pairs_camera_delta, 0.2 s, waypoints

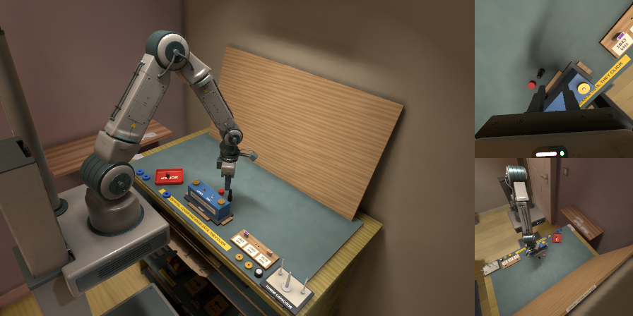R -36 100 1210, -6 82 56, -7 56 -83, 32. Base. Camera 1700, 7 -83 -56

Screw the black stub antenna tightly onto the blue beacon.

position x=+9 y=-2 z=+23 rotation rx=+2.0 ry=-25.8 rz=-17.9 | base forward=+0 left=+0 turn_left=+0.0
